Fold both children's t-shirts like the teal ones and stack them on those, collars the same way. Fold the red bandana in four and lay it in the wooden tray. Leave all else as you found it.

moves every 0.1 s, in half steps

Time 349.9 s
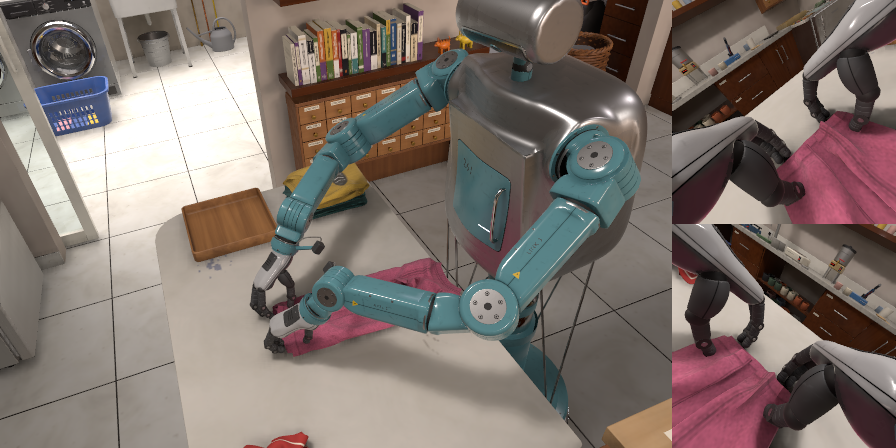C538 R454722459514598484415504447033t516524624i521571625m504574624e498663546 L464721434501598521599496516038t515480625i521426626m504426625e555667401

R505504504t501517496i500489498m500493499 L504504502t501490498i500506499m500503499
R504504502t501521493i499486496m500491498 L506504501t502481496i500512498m500506499
R504504502t501516495i499489497m500492499 Lt502474492i499517496m500510498
R504504502t500509498i500493499 L504504499t502476492i499516495m500510498
R504502502t500504500 Li500511496m500509498
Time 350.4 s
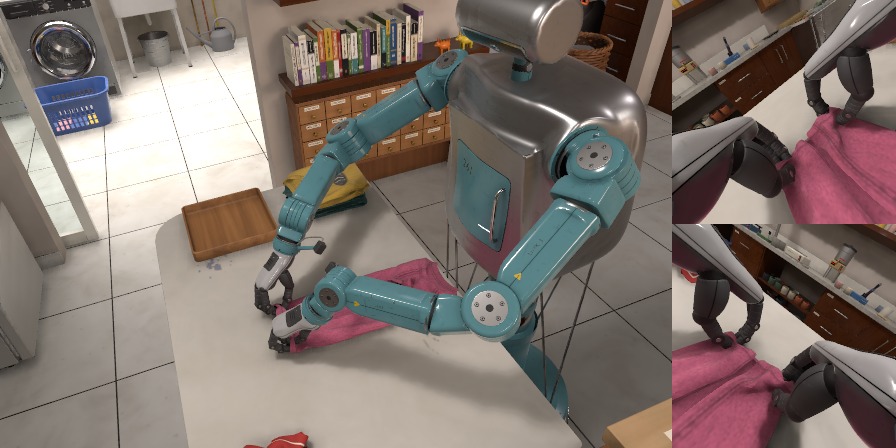C538 R455722460515598485415504447004t517542620i521559623m504563623e498663546 L465722434501598521599495516003t517456619i520441623m504436623e556668400

R504504502t500503500m500497501 L503502501t501493498i500507498
R503506501t499501500i500496499 L503502501t500497499i500505499m500503500
R504506502t499500501i500497500 L503502501t499503502i500502501m500500502
R507506503t499501500m500498500 L504504502t499504503i500501501
Rt500503499i500495499m500498500 L506504501t499502502i500502500
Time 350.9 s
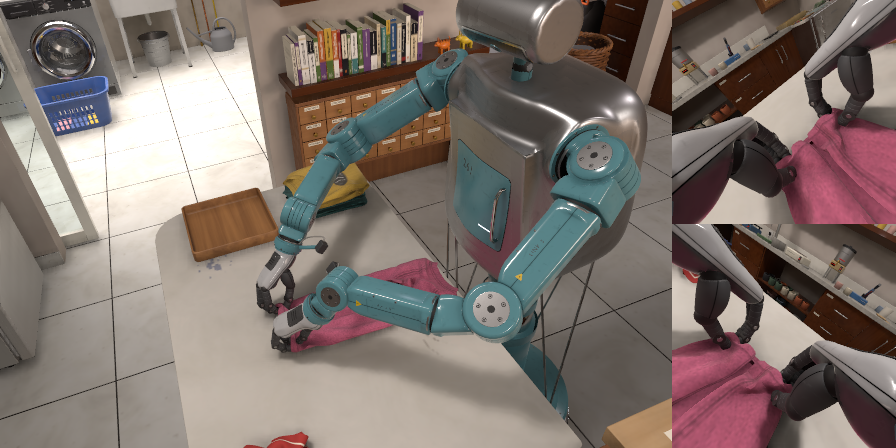C538 R456722460514598484415504447004t517541621i521558624m504560623e498664547 L465722434501598521599496516004t516459622i521441624m504438624e556668400

R504508502t500507498i499493498m500496500 L506506501t500496500i500505499m500503500
R505506504t501516493i499487495m500494498 L506506501t501489496i500509497m501506499
R507506503t501519492i499485494m500493498 L506508501t501486494i499511496m501507498
R505506504m500493498 L507506500t502483492i499513495m500507498
R505506504t502519491i499484494 L508506502t502480491i499515494m500507498
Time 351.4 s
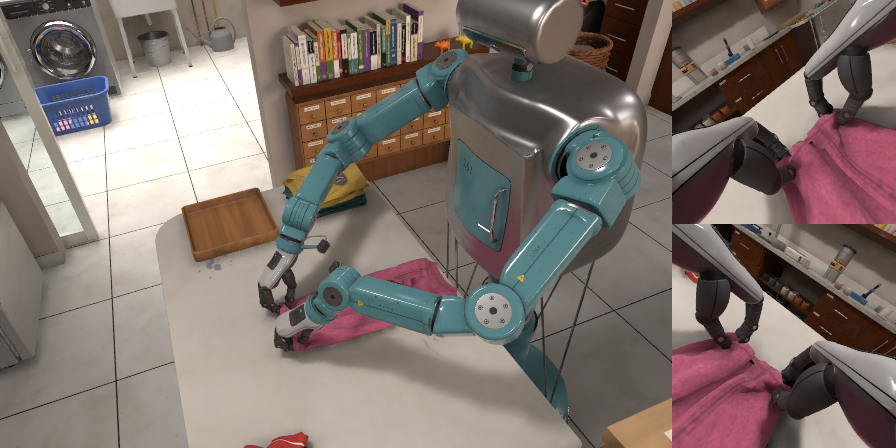C538 R457722461515598484415504447001t517542622i521558624m504557623e498664548 L466722435501598521599496516000t516457622i521443624m504442624e557668399

R505506504t502520491m501493498
Ri500483493 L506506501t502479490i499516493m500507497
R502506503i500482493 Lm500508497
Rt502521490m500493497 Li499517493
hold
R501508502i500481492
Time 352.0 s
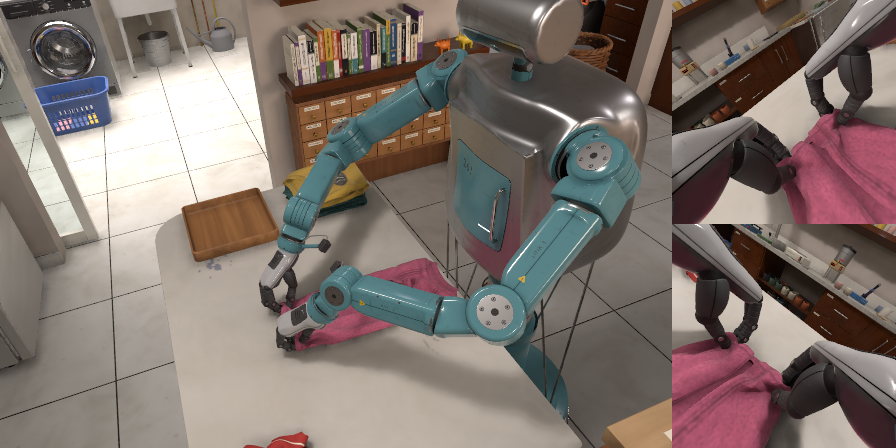C538 R457722461515598484415504447000t516542622i518558625m504556624e499664549 L467722435501598521599496516000t516457622i521443624m504443624e558669399

Lt502478490
hold
Li499517493m501508497
Lt502478489
hold
R501502502 L503502501i499518493
R502494503 L504494502500500500500
R505478504501500502500t503522490 L507480503t502477489m500509496
R508462505501500504500 L509462503499500503500t502480491i498516493m500508497
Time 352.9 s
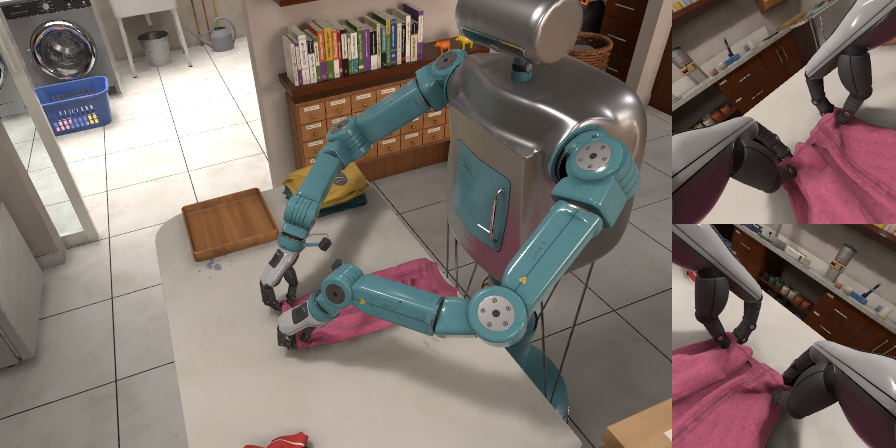C538 R458720462514598485415504447000t516542622i518558625m504555623e498664550 L468720435501598521599496516000t517457622i522444625m504443624e558668398

R512450504501498504500t502516494i502485495m500496499 L512450504498500504500t501487495i498511496m500505498
R516446506499498506500t501509497i503490497m500498500 L516446506496502505500t500492497i498508497m501503499
R522444507500498507500t501507498 L520444509494502506500t500491497
R523444509499498510500t500509497 L524444508495502508500m500504499
R527446509499498510500t500509497 L527446509495504508500
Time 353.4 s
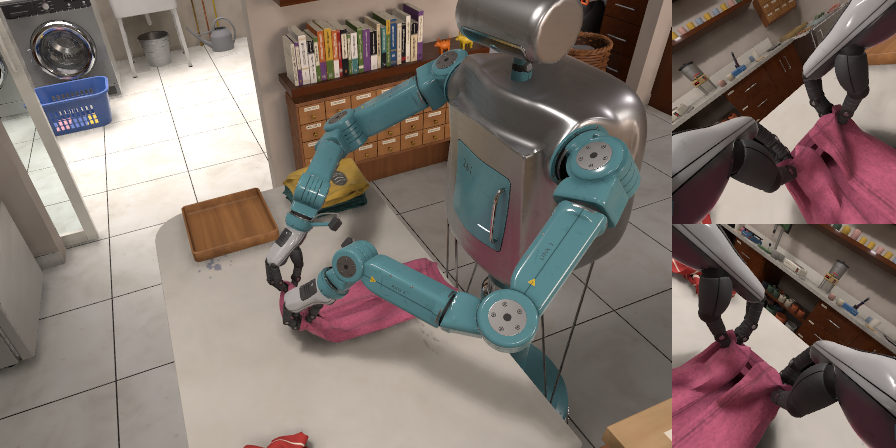C538 R462706463508598484416498445000t516541623i522557625m504555624e497660556 L472706437495598517599502515000t516458623i521444625m504443625e561666393

R530448509499496510500t500510496i499490496e495482525 L530450509494504509500
R533452510498496511500t500509497i499491497e495482525 L533452510494504509500
R534454511498496511500t501512496i499489496m500497499 L534454511494504509500
R538458514499498510500t500509497i499491497m500498499 L535458510494502509500t501487495i499510496m501505497
R539458513499498510500i499490497 L538460514495502510500t501489496i499509497m501505498e512490482
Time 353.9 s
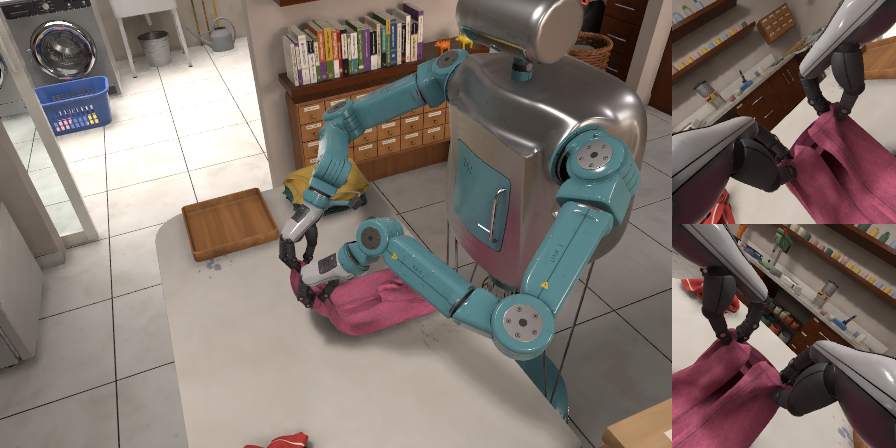C538 R470694466498598483418489443000t516542623i522558625m504555624e496657562 L481694439487598512599511512000t516458623i521444625m504443625e564664388

R538464514499498510500 L539464513494502509500t501490496m501504498
R535468510498498508500m500497499 L536468512495502508500
R530476509500498507500 L529478512496500505500
R523484506501498504500t500510496 L522484507498500504500
R513492506499500503500i499490496 L513490506
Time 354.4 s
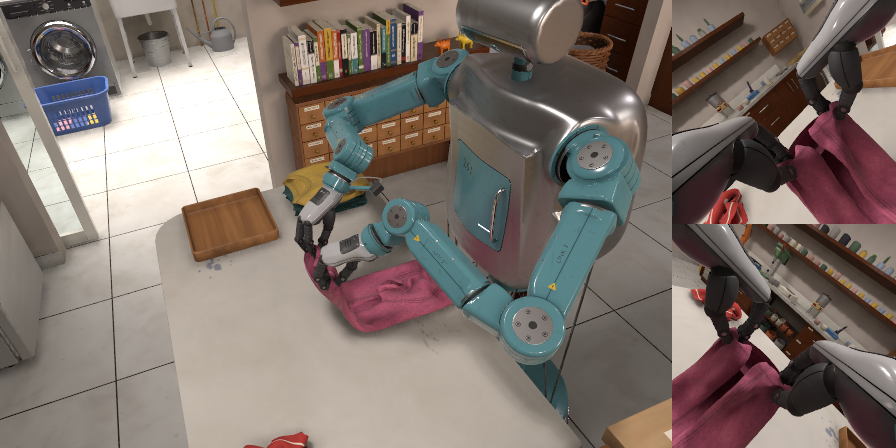C538 R479686469491598482420482442000t516542623i521557626m504554624e496656565 L489686442480598508598519510000t516458623i521444625m504443625e567663385

L506496501
hold
R500500500
L500500500
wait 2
B499500500
